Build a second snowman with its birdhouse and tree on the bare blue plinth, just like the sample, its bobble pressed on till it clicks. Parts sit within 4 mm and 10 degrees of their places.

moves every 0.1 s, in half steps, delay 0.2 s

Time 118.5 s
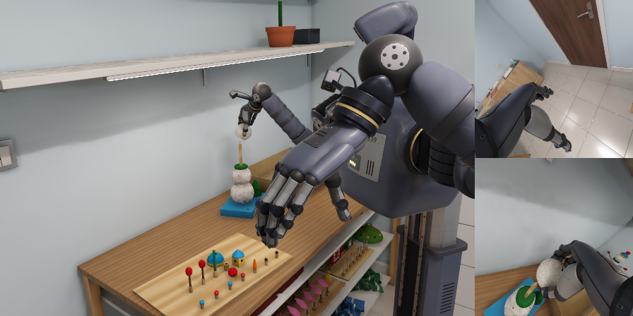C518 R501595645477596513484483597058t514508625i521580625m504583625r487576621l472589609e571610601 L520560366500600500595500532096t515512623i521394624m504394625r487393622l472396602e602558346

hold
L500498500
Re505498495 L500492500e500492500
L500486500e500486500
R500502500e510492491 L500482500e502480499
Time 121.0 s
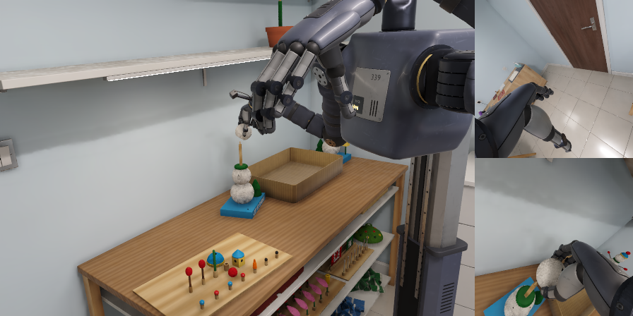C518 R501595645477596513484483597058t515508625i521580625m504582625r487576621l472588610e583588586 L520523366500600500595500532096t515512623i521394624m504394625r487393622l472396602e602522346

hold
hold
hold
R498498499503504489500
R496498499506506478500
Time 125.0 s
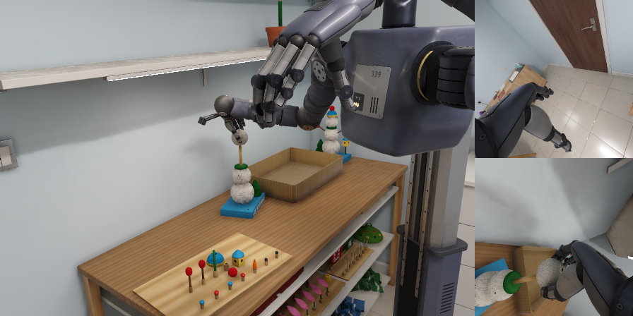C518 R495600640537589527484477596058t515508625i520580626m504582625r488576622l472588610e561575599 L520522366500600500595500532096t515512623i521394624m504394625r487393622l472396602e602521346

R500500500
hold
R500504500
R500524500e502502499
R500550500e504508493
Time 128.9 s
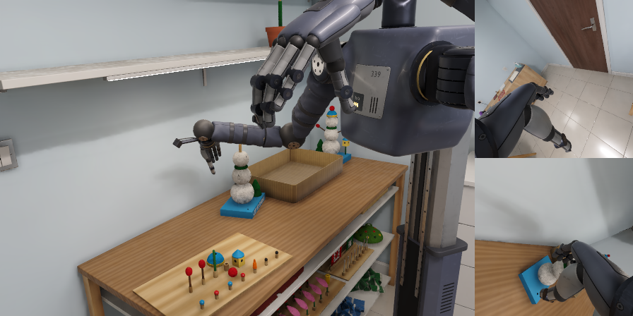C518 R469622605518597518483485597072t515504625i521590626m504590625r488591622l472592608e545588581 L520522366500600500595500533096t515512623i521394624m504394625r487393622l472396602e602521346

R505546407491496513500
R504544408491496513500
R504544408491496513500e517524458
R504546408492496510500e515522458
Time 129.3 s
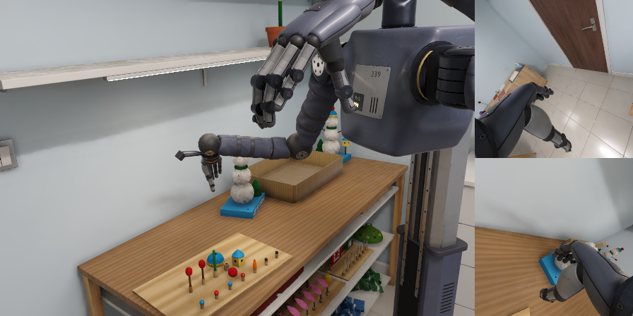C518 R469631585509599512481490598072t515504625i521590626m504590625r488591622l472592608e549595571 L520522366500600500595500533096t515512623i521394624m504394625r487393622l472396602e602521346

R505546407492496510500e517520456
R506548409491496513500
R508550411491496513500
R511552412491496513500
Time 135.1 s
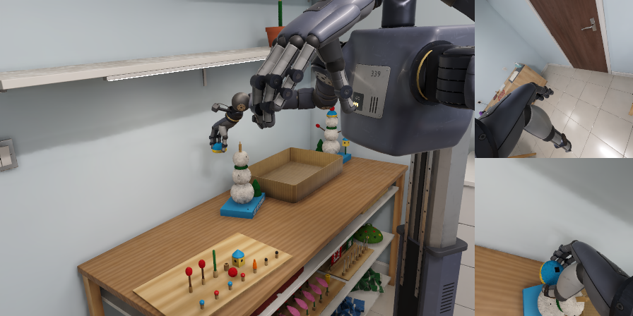C518 R477607631486599490440500580051t515512624i521579625m504579625r488573622l472574609e578559609 L520522366500600500595500532096t515512623i521394624m504394625r487393622l472396602e602520346

R572470559502492499500e540530472
R560482535502494499500e531524477
R541494514500496500500
R521498502
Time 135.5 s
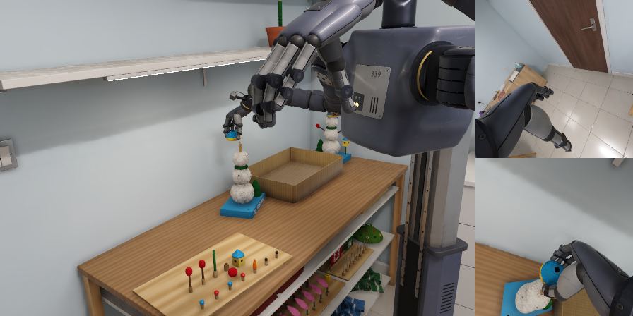C518 R492600645486598489435499576051t515512624i521579625m504579625r488573622l472574609e588564604 L520522366500600500595500532096t515512623i521394624m504394625r487393622l472396602e602521346

hold
hold
hold
hold
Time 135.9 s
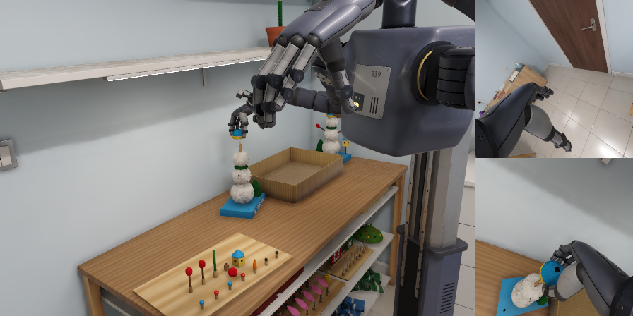C518 R496599646487598489434500575051t515512624i521579625m504579625r488573622l472574609e592566602 L520522366500600500595500533096t515512623i521394624m504394625r487393622l472396602e602521346

R500500500500498500500
hold
hold
R502502479500502500500
R506504463500504500500
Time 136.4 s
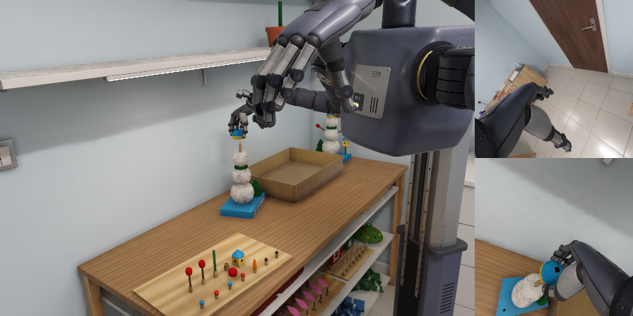C518 R496599646487598489434500575051t515512624i521579625m504579625r488573622l472574609e592566602 L520522366500600500595500532096t515512623i521394624m504394625r487393622l472396602e602521346

R506508469
R504514484
R500520494
R499520498
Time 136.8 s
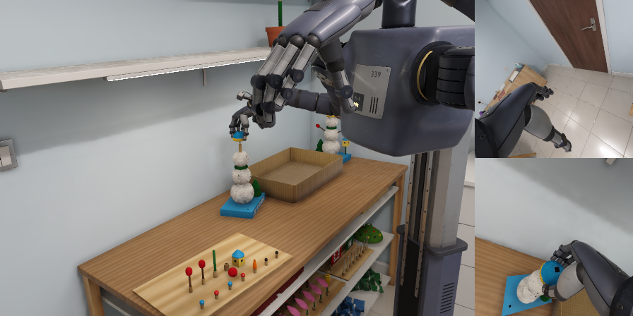C518 R497601640486598489435499576051t515512624i521579625m504579625r488573622l472574609e594567600 L520522366500600500595500533096t515512623i521394624m504394625r487393622l472396602e602521346

R499520502
R501520502
R502512499
hold
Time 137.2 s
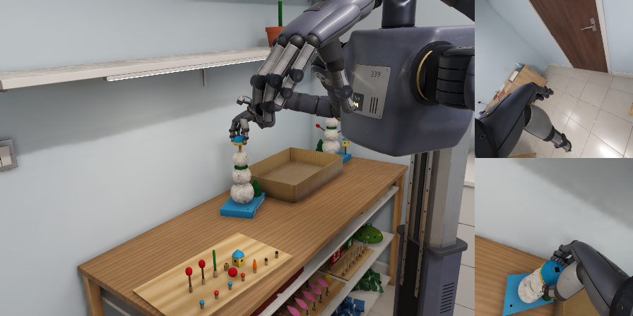C518 R496605640487598489435500576051t515512624i521579625m504579625r488573622l472574609e594569599 L520522366500600500595500532096t515512623i521394624m504394625r487393622l472396602e602521346

hold
hold
R500520500t501503500
R500538500
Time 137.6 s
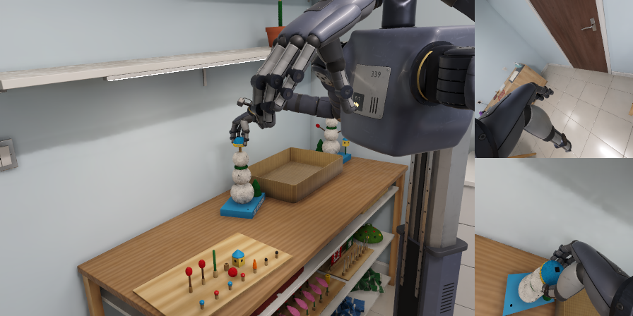C518 R497606640487598489435500576051t515513624i521579625m504579625r488573622l472574609e594570598 L520522366500600500595500532096t515512623i521394624m504394625r487393622l472396602e602521346

R500538500
R500524500m500498500
R500512500t500501500m500499500
R500504500t500499500i500501500m500501500r500501500l500501500
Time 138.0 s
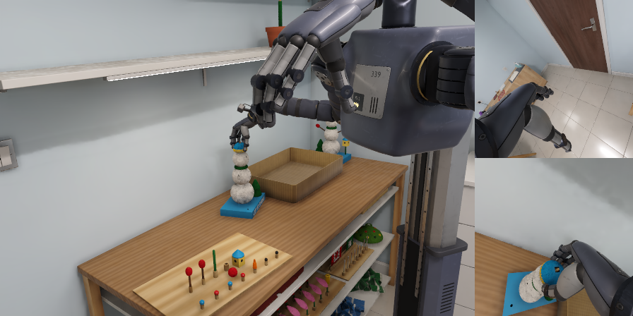C518 R497613640487598489435500576051t515513624i521579625m504579625r488573622l472574609e594572597 L520522366500600500595500532096t515512623i521394624m504394625r487393622l472396602e602521346

Rt500498500i500503500m500502500r500503500l500503500
Rt500496500i500504500m500504500r500504500l500504500
Rt500495500i500505500m500505500r500505500l500505500
Rt500495500i500507500m500507500r500513500l501511500
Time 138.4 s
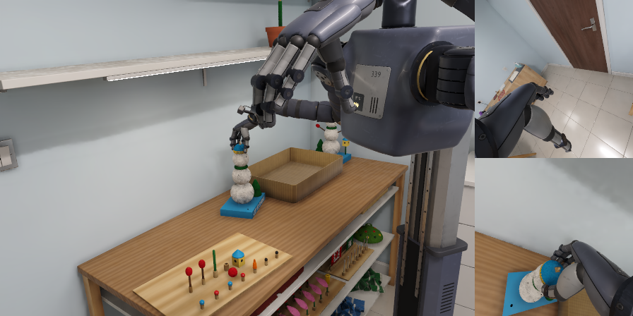C518 R497614640487598489435500576055t515511624i521581625m503581625r488575622l472576609e594572596 L520522366500600500595500532096t515512623i521394624m504394625r487393622l472396602e602521346

Ri500505500
hold
hold
Rm501500500l500502500
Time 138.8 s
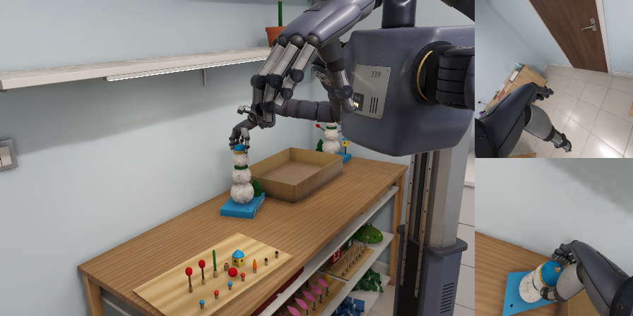C518 R497614640487598489435500576067t515506624i521587626m503588626r488587622l473588609e594572596 L520522366500600500595500533096t515512623i521394624m504394625r487393622l472396602e602521346

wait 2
R500496500
R502472501
R505446503
R505438505e505474517
R505446505e502476516
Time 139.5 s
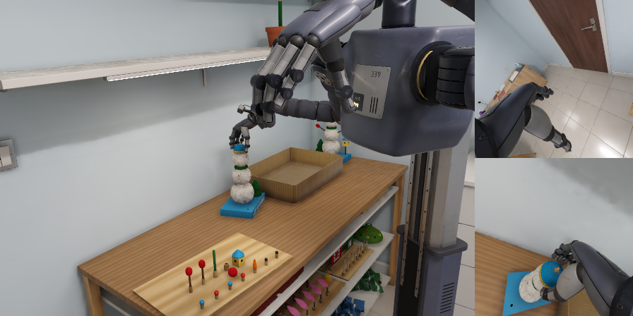C518 R497611640486598489435500576068t515505624i521588626m504588625r488588622l473590609e594571597 L520522366500600500595500532096t515512623i521394624m504394625r487393622l472396602e602521346

R502468501e501486510
hold
hold
hold
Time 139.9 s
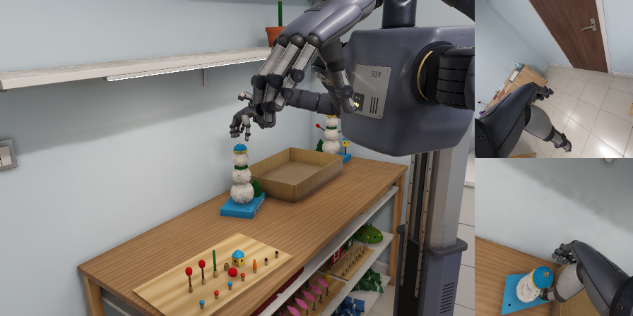C518 R498601640486598489435499576068t515505624i521588625m504588625r488588622l473590609e595567600 L520522366500600500595500533096t515512623i521394624m504394625r487393622l472396602e602521346

Ri499501500m500499500
Rt500496501i498506501m500487496r500493499l500499500
Rt500490500i496512500m500466480r500472490l502481502
Rt500485499i495514498m501461462r501455467l506457489
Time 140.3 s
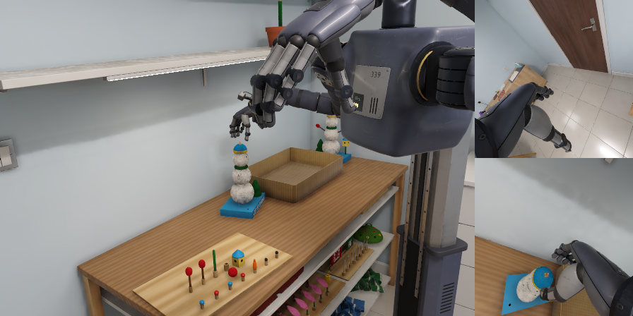C518 R498601640487598489435500576068t515505624i521589626m504587625r488588622l473590609e595567600 L520522366500600500595500532096t515512623i521394624m504394625r487393622l472396602e602521346

Rt500487498i496510497m502474460r502463453l507452463
Rr501485462l503473452
Rm501497491r501497482l500495469
Ri500501500m500499494r501500496l500502489
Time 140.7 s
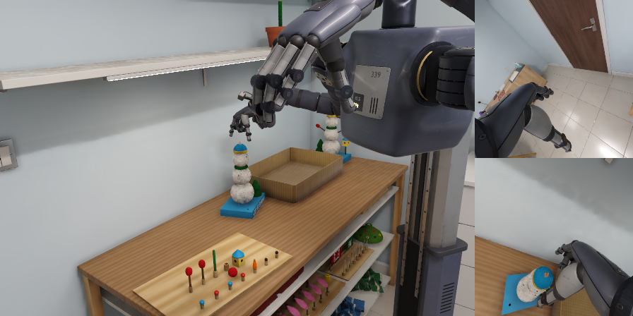C518 R498601640487598489435500576070t515489623i516604624m506545583r489540579l479538583e595567600 L520522366500600500595500532096t515512623i521394624m504394625r487393622l472396602e602521346

Rr500500498l501500498
Rr500500498l501500498
Rr500500498
Rr500500498l500500498
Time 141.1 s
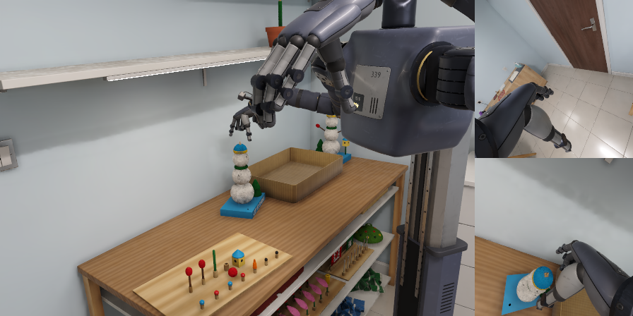C518 R498601640487598489435500576072t515488623i515606623m506543575r490540569l479538562e595567600 L520522366500600500595500532096t515512623i521394624m504394625r487393622l472396602e602521346

R499498498t500506502i500494502r500500498l500501498
R499488473499504498500t500516502i500483502
R497478443499508498500t500516501i500484501
R494472417501510498500i500489500
R492470403501510496500t500508499i500489499
R490482397501512496500t500512500i500488500
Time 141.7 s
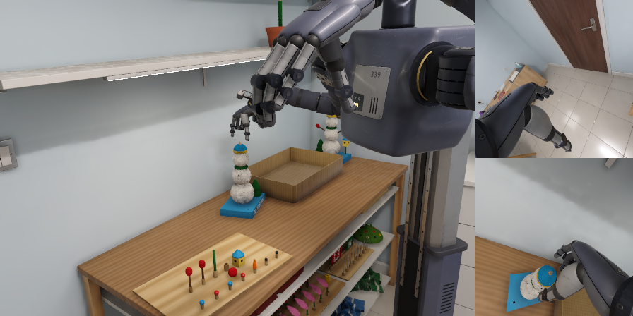C518 R497598635487599489437500578050t515502625i515590626m506543574r490540566l479539560e595568599 L520522366500600500595500533096t515512623i521394624m504394625r487393622l472396602e602521346

R490502397501514496500t500505500i500498500e482508501
R491526401501514496500t501516499i501488499m500500498r500500498l500500498e479512500
R492544405501512496500t500503500i500496500m501500500r500500499l500499500e474518495
R491554409499512496500t500502500l500500501e470526490
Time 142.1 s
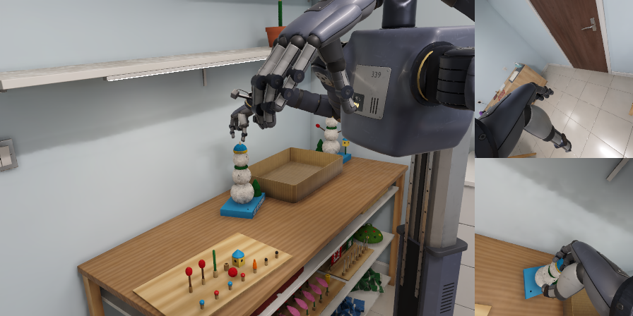C518 R496595613489599492445500583033t515513625i515579625m506543574r490540566l479539560e593570599 L520522366500600500595500533096t515512623i521394624m504394625r487393622l472396602e602521346

R492556411499512496500t499498500m500500501r500500501l500500501e463528487
R492560411501512496500e458532485
R492560411501512496500e455538479
R493560413501512496500e453544472
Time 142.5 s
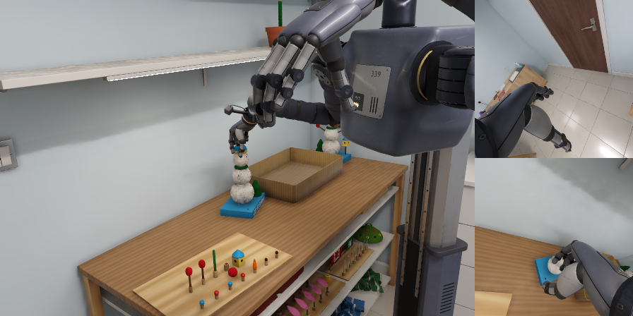C518 R494606593490599493453501588026t515518624i515575625m507543574r490540566l479539560e587575597 L520522366500600500595500532096t515512623i521394624m504394625r487393622l472396602e602521346

R493560413501514496500e452548461
R492560411501514496500e453550451
R494560410499512496500e459550443
R494560410499512496500
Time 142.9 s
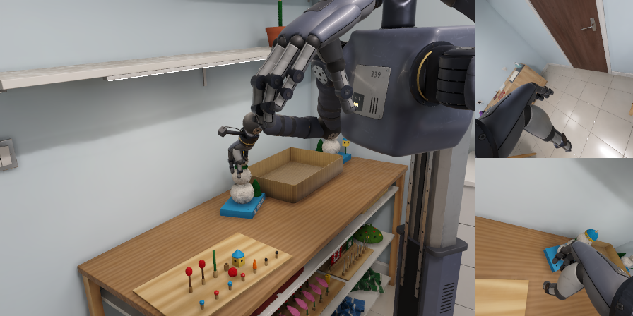C518 R492619575493600496462501593026t515518624i515575625m506543574r490540566l479539560e576584590 L520522366500600500595500533096t515512623i521394624m504394625r487393622l472396602e602521346

R494560412501512498500
R493560413501512498500
R493562413501512496500
R493562413501512496500e470532421
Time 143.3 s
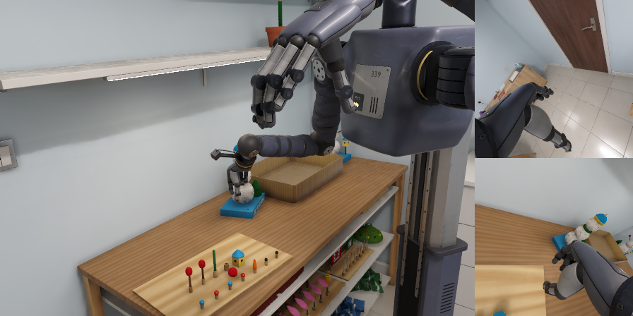C518 R491632556495600497471501596026t515518624i515575625m506543574r490540566l479539560e568595576 L520522366500600500595500533096t515512623i521394624m504394625r487393622l472396602e602521346

R493562413499514498500e472526421
R493562415499514498500e473522418
R493564415501512496500e475518416
R493564415501512496500e475512416
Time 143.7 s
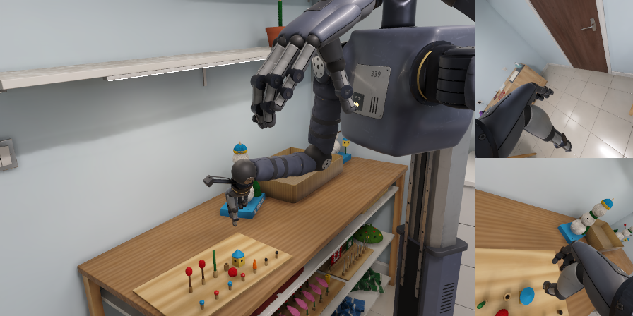C518 R489645537497600499481501598026t515518624i515575625m506543574r490540566l479539560e562602559 L520522366500600500595500532096t515512623i521394624m504394625r487393622l472396602e602521346

R494564417501512498500e475506416
R496558435499510498500e479502431
R498550455499506498500e483500453
R499532480500504500500
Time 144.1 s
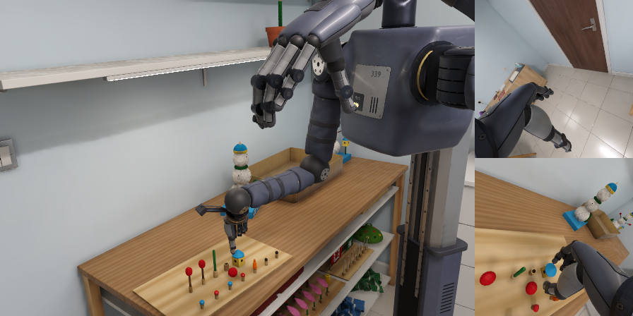C518 R488659518499600500490500600026t515518624i515575625m506543574r490540566l479539560e556605540 L520522366500600500595500533096t515512623i521394624m504394625r487393622l472396602e602521346

R500512494
hold
hold
hold
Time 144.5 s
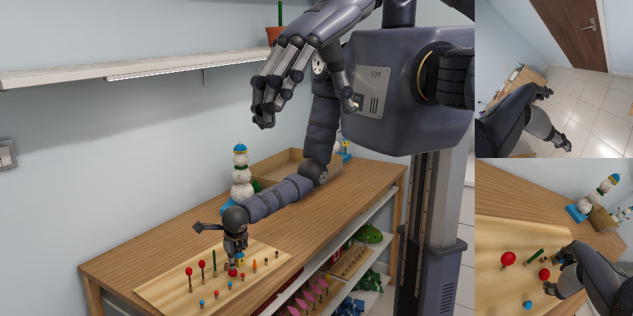C518 R488666512500600500494500600026t515518624i515575625m506543574r490540566l479539560e553605534 L520522366500600500595500533096t515512623i521394624m504394625r487393622l472396602e602521346

hold
hold
hold
hold
hold
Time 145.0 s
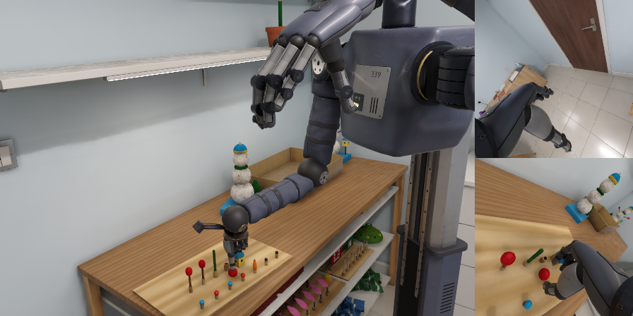C518 R488666512500600500494500600026t515518624i515575625m506543574r490540566l479539560e553605534 L520522366500600500595500532096t515512623i521394624m504394625r487393622l472396602e602521346

R500518500
R501536502t500504500i499496500
R501540502t500505500
R500532500t500505500i500495500
R500518500t500504500i500495500
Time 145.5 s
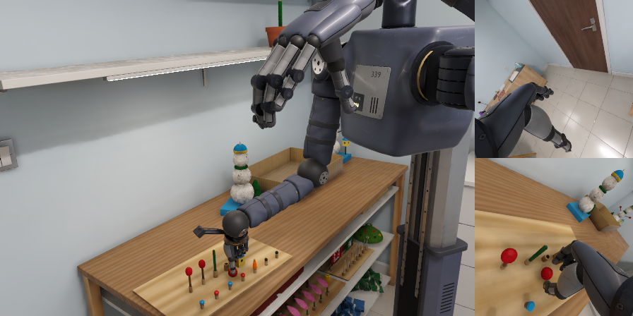C518 R488671513500600500494500600023t515520624i515573625m506543574r490540566l479539560e553605533 L520522366500600500595500532096t515512623i521394624m504394625r487393622l472396602e602521346

R500506500t500504500i500495500
Rt500504500i500496500
Rt501500500i500498500
Rt501506499i501493498m500500499r500500499l500500499
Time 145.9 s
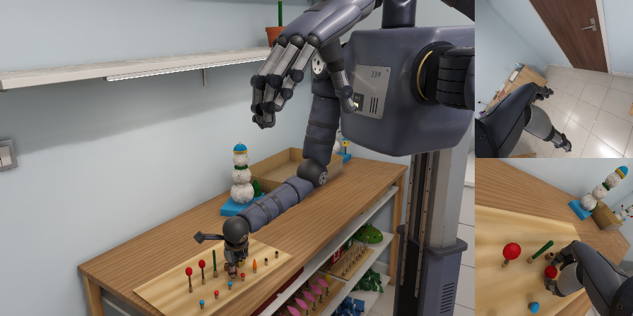C518 R488675512500600500494500600015t515525624i515567626m506543574r490540566l479539560e553605532 L520522366500600500595500532096t515512623i521394624m504394625r487393622l472396602e602521346

Rt501511498i502488497m500500497r500500497l501500497
Rt501513497i502487497m500500497
Rm500500497r500500497l501501497
R501494502t500509498i501491498m500500497r500500497
